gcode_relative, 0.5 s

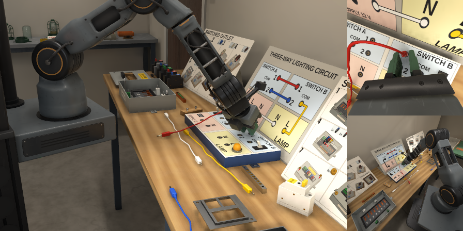R 533 -309 62, 64 15 -75, 21 -98 -1, 20. Base. Camera -266 -1045 492, 54 77 -35, 82 -57 1

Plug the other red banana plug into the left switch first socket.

G91 G1 X-19.6 Y-3.7 Z10.4 A0.3 B0.6 C-0.5 S22.6
